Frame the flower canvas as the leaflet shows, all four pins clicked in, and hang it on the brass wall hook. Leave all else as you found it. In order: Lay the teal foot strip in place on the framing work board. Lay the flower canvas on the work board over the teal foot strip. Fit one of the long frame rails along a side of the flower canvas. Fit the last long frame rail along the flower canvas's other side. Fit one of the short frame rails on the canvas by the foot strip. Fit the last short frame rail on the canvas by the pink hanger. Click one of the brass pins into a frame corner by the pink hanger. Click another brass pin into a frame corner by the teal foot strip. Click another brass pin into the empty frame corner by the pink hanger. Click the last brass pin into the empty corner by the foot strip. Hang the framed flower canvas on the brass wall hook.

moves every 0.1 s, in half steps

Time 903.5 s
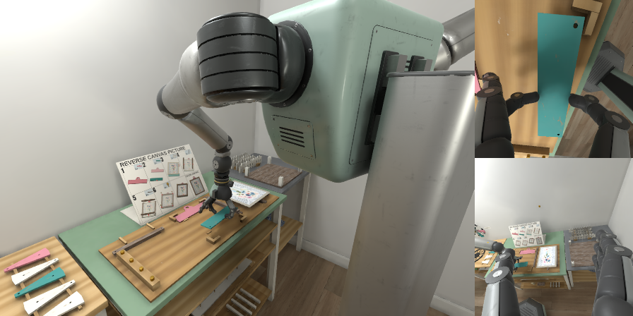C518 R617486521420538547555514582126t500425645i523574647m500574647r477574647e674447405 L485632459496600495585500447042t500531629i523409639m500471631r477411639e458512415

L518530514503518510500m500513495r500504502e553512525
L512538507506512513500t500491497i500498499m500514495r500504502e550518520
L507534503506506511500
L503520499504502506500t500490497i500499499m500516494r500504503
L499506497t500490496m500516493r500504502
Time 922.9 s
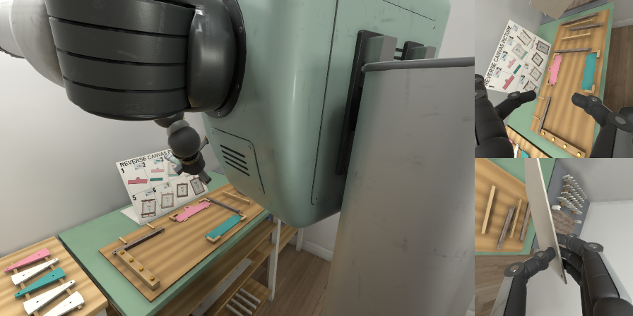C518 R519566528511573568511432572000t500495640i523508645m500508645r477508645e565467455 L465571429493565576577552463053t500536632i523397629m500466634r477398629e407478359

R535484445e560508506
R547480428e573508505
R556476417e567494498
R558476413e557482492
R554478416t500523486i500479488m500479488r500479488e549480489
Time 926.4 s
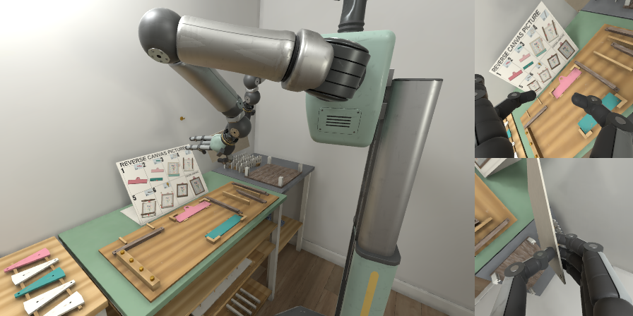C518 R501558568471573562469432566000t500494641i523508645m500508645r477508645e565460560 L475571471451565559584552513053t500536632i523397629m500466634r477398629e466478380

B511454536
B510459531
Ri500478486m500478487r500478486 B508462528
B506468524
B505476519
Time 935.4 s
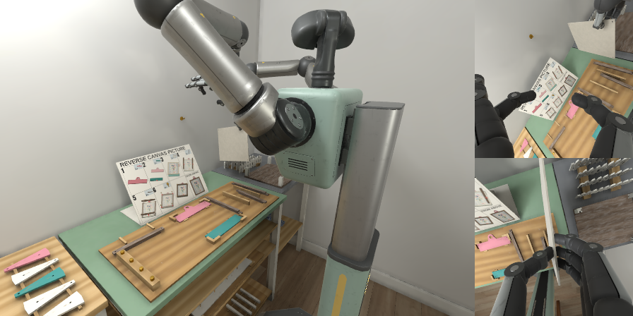C518 R507560567490599514577499564000t500493642i523507644m500507644r477507644e587479553 L473514495467565569585552492053t500536632i523397629m500466634r477398629e464462379

R488494482486526503500
R488494482484526502500e483494493
R488494482484526502500e483486489
R488494480484526502500e483494493
R486496480485526500500
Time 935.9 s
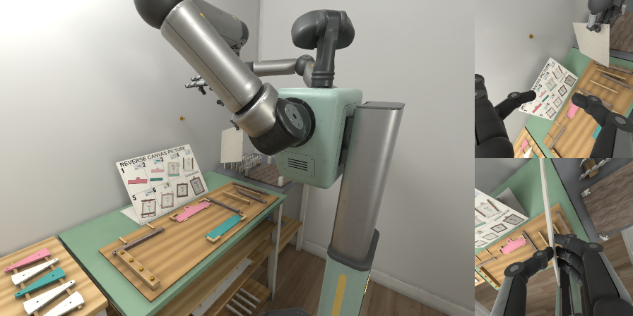C518 R503559562490599502590508542000t500493642i523507644m500507644r477507644e584478552 L473514495467565569585552492053t500536632i523397629m500466634r477398629e464462379

R486498482485526500500
R486498482485528500500
R488498480484526498500
R488498480484526498500
R488500480486526499500
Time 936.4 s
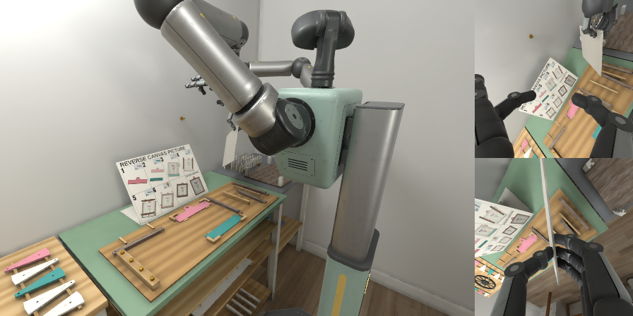C518 R499559557490599489598511517000t500493642i523507644m500507644r477507644e580481552 L473514495467565569585552492053t500536632i523397629m500466634r477398629e464462379

R486500480486526499500e484502498
R486502480484526496500e483496493
R486502480484526496500e484502498
R487504478484528496500
R486504480486526497500
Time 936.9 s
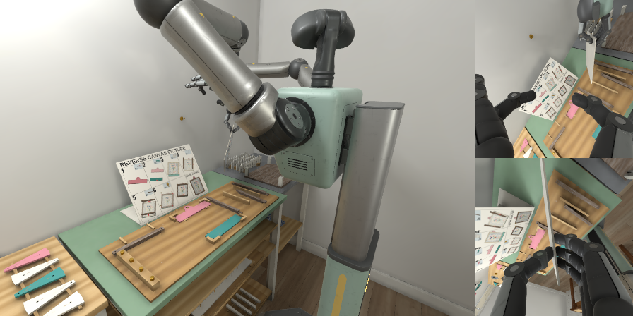C518 R495560552489597477599508490000t500493642i523507643m500507644r477507644e577482553 L473514495467565569585552492053t500536632i523397629m500466634r477398629e464462379

R486504480485526494500
R487504478485526494500
R487504478485526494500
R488506476485526494500
R486506475485526494500i500479487r500478485
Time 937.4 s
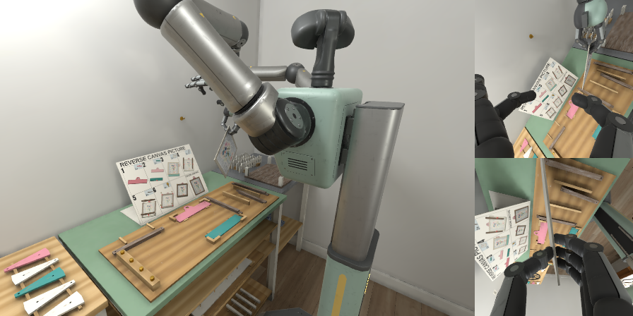C518 R491562546488593466594499465000t500493642i523507643m500507644r477507644e574487554 L473514495467565569585552492053t500536632i523397629m500466634r477398629e464462379

R487506478486524492500
R485508477484524492500
R483510476484526492500
R486512475484526492500
R486510475484524492500
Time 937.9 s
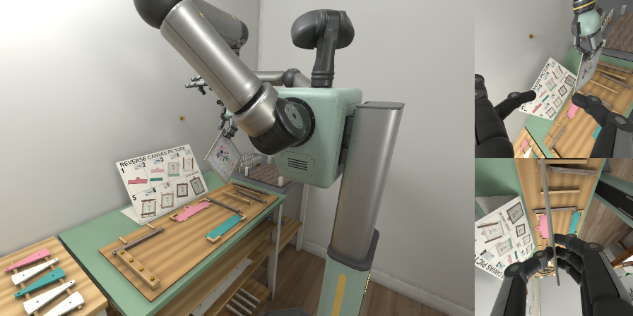C518 R486565540486589456582485445000t500493642i523507644m500507644r477507644e571493556 L473514495467565569585552492053t500536632i523397629m500466634r477398629e464462379

R486510475485524490500
R486510475485524490500
R487512473485524490500
R487514473483524489500
R484514474484522487500
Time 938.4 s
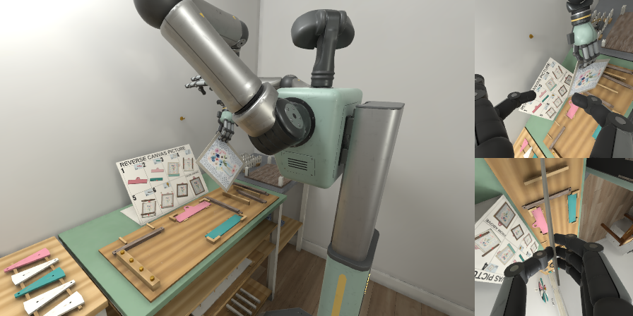C518 R482569534484583446565467431000t500493642i523507644m500507644r477507644e569501558 L473514495467565569585552492053t500536632i523397629m500466634r477398629e464462379

R484516474484522487500
R483516472485522488500
R486516471484524487500
R486516471484522487500
R485518473484522487500
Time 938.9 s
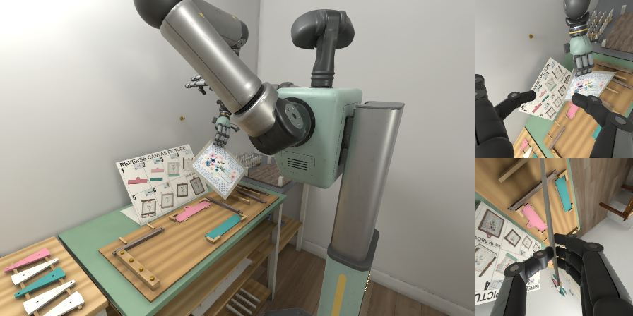C518 R477573527482576437545450426000t500493642i523507643m500507644r477507644e566509559 L473514495467565569585552492053t500536632i523397629m500466634r477398629e464462379

R484520470482522486500
R484522470482522485500
R482522469484520485500
R482522469482520485500
R484522470482520485500
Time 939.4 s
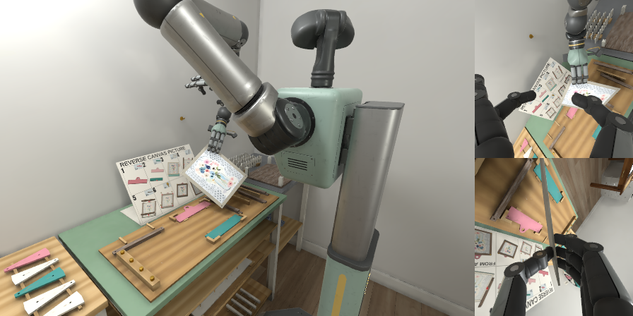C518 R472580519479568429521433429000t500493642i523507643m500507644r477507644e563519559 L473514495467565569585552492053t500536632i523397629m500466634r477398629e464462379

R484522470482520485500
R483524467482518485500i500480488m500478486
R483526466481518484500
R482528465481518482500
R481528467481518482500
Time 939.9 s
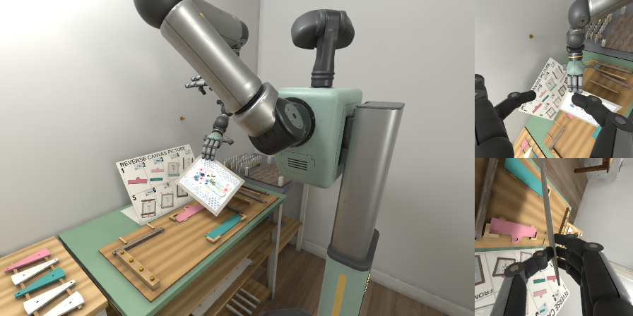C518 R466587510477559422497420440000t500493642i523507644m500507644r477507644e560531558 L473514495467565569585552492053t500536632i523397629m500466634r477398629e464462379

R481528467481516482500
R482530465481516482500
R482532465481516482500
R482532465481516482500
R482532465482514480500
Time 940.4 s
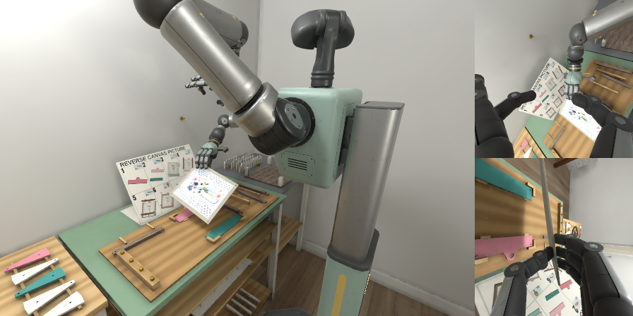C518 R461596501474549416475413457000t500493642i523507644m500507644r477507644e555542553 L473514495467565569585552492053t500536632i523397629m500466634r477398629e464462379

R482532465484512481500
R484526470486510486500
R489518479489508489500
R496508488
R501502496498502499500
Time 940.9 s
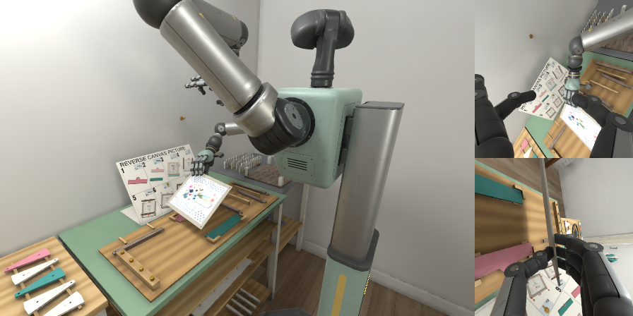C518 R457602495474543414463413468000t500493642i523507644m500507644r477507644e551549549 L473514494467565569585552492053t500536632i523397629m500466634r477398629e464462379

hold
hold
hold
hold
R504498500
hold
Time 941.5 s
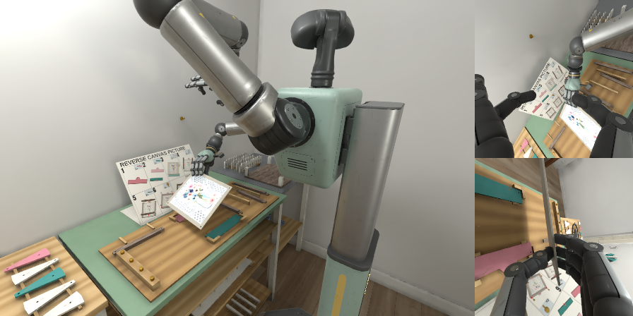C518 R457602496473543414463413468000t500493642i523507644m500507644r477507644e551550549 L473514494467565569585552492053t500536632i523397629m500466634r477398629e464462379

hold
hold
R505508504500498500500
R509520510500496500500
R511526511501494503500
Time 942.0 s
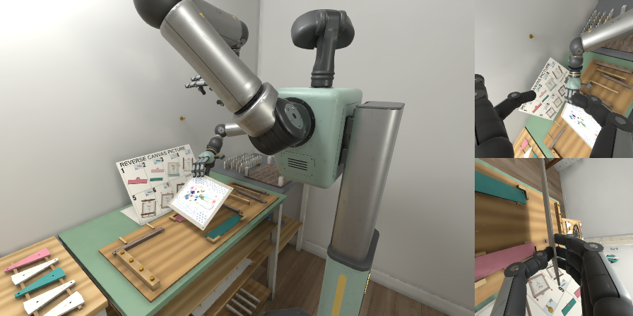C518 R458605497475543413464413467000t500493642i523507644m500507644r477507644e551550549 L473514494467565569585552492053t500536632i523397629m500466634r477398629e464462379

R511524511501494503500
R511524511502494501500
R511524511502494501500
R511526511501494503500
R511526511501494503500
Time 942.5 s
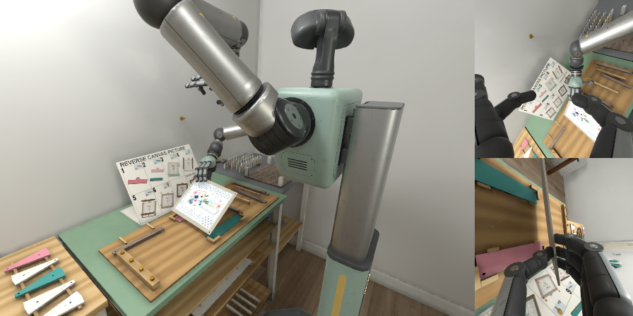C518 R461612501479544413467413464000t500493642i523507644m500507644r477507644e547549546 L473514494467565569585552492053t500536632i523397629m500466634r477398629e464462379

R511524511502494501500
R511522511502494501500
R510520508501496503500
R509516506501498503500
R509514506501498503500
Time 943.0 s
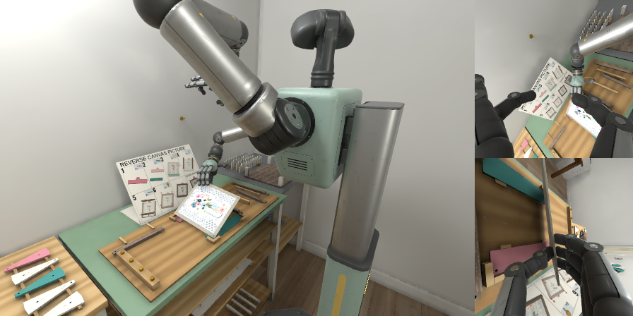C518 R463618503482545412470413462000t500493642i523507644m500507644r477507644e544549544 L473514494467565569585552492053t500536632i523397629m500466634r477398629e464462379

R507512505500498504500
R508510501
R510506495
R510504495499498502500
R510506497
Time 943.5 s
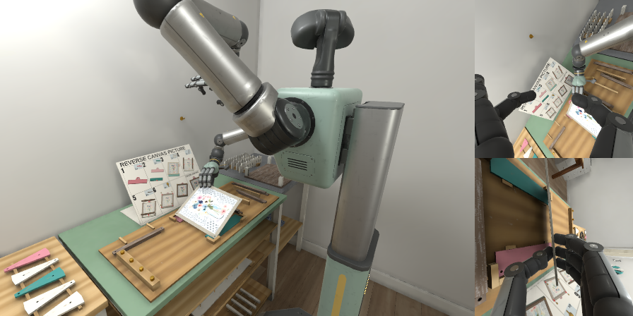C518 R465621504482544412473412461000t500493642i523507644m500507644r477506643e544550544 L473514494467565569585552492053t500536632i523397629m500466634r477398629e464462379

R506518502502498501500
R504530506501498498500
R502536507501496498500e469506469
R501534509e469510469
R502526505506496500500e477506476
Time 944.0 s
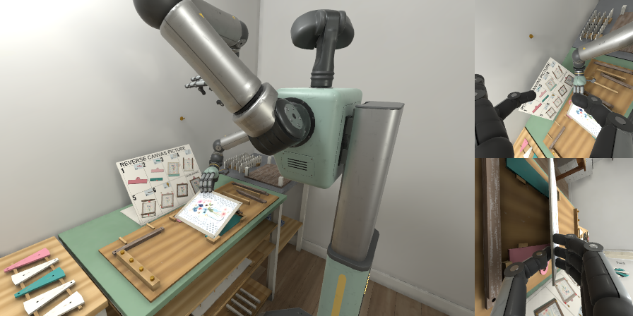C518 R465629506485545412473412460000t500492643i523506643m500506643r477506643e539551539 L473514494467565569585552492053t500536632i523397629m500466634r477398629e464462379

R502518501510496502500e488500487
R501518498514496501500e490496492
R500520496518496503500e491496494
R501520496521496502500t500528483i500482490r500479488
R503516499522498500500
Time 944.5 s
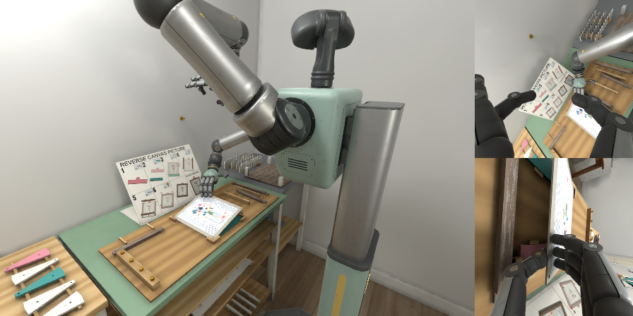C518 R465635506487557419477419447000t500489644i523504642m500505642r477505642e538550538 L473514494467565569585552492053t500536632i523397629m500466634r477398629e464462379

R503514497522498500500t500530481r500481489
R503514497520498499500
R503516499518498498500
R503516499517498500500t500532479i500484492m500481489
R503516499517498500500
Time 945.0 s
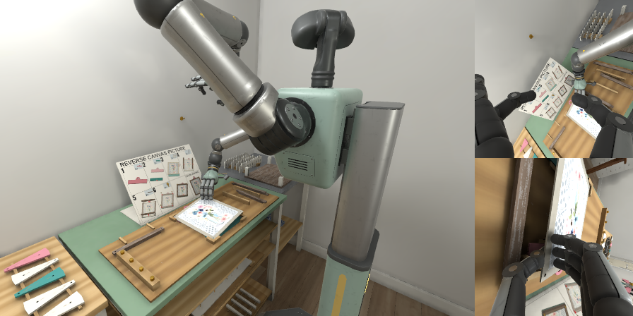C518 R465639507488567427479426436001t500486645i523505642m500505642r477505642e539549540 L473514495467565569585552492053t500536632i523397629m500466634r477398629e464462379

R503514497518500498500
R501512496t500535478i500484492m500481489
hold
Rt500537476i500485492m500482489
hold
Ri500485493m500482490r500482490
R501504496510498497500t500528485i500489495m500487493r500487493
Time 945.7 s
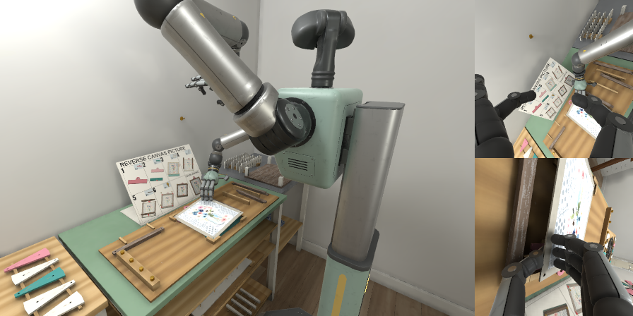C518 R465640507487569429479428434002t500485645i523505642m500505642r477505642e540549541 L474514495467565569585552492053t500536632i523397629m500466634r477398629e464462379

Rt500509497i500497499m500496499r500496499
Rt500499500i500500501m500500501r500500501
R500504496515500495500i500501500m500501500r500501500
R498502493521498495500t500501499
R500500489526498495500t500502499
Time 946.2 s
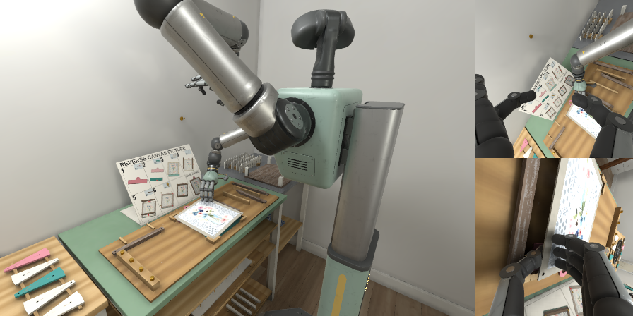C518 R465641507490576436478435427009t500480647i523506642m500507642r477507642e540547541 L473514495467565569585552492053t500536632i523397629m500466634r477398629e464462379

R498502489526498493500
R496502488527498491500t500505498
R496504488528498494500
R496506488524498494500t500509497m500500501r500499501
R496506488520498493500i500510505m500510505r500510505
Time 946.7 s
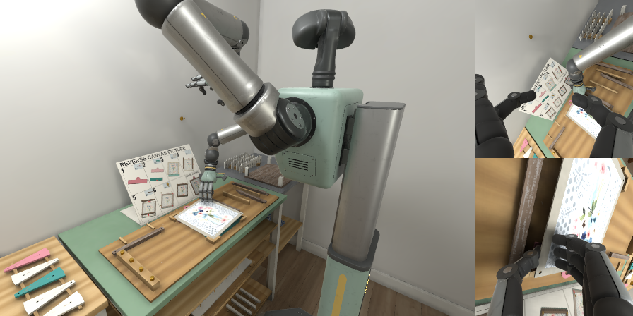C518 R465640506494588453476453415015t500475647i523506641m500507641r477508641e537542540 L474514495467565569585552492053t500536632i523397629m500466634r477398629e464462379

R496506488522498494500t500510497
R495506490526496493500t500506497i500511505m500511505r500510505
R495506490524496492500t500504498i500508503m500509504r500510505
R495504491522496494500t500505497i500506502m500507503
R494504493521496495500t500504497i500508501m500510503r500512505
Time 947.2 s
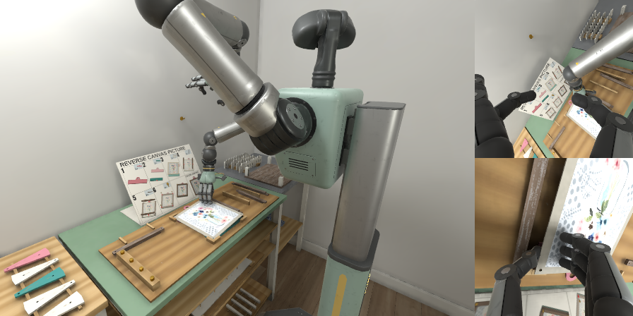C518 R466641506499595469475470408028t500472647i523519647m500518646r477515643e533539537 L474514495467565569585552492053t500536632i523397629m500466634r477398629e464462379

R493502495519496497500t500507497i500504500
R493500497517496496500t500504497i500505500m500511502r500516505
R493500497515496495500t500506497i500502500
R492500499514498497500t500503497i500505500m500507500r500519504
R492498499511496498500t500502497m500502499r500516502
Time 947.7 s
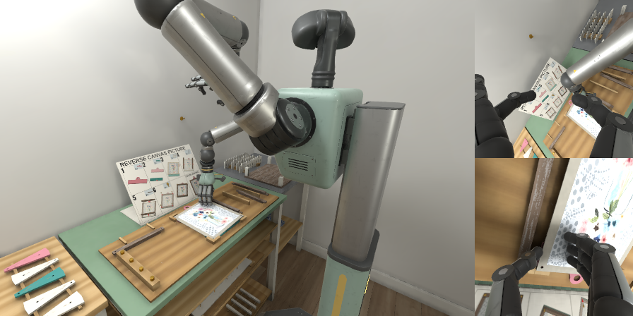C518 R466642507503598480474482405039t500473644i523526647m500530648r477531648e529537533 L473514495467565569585552492053t500536632i523397629m500466634r477398629e464462379

R492494499509496499500t500500498m500499499
R494492498r500505500
R498484499r500500499
R499472502t500501500i500498499m500498499r500498498
R501468503t500504500i500496499m500497499r500494498
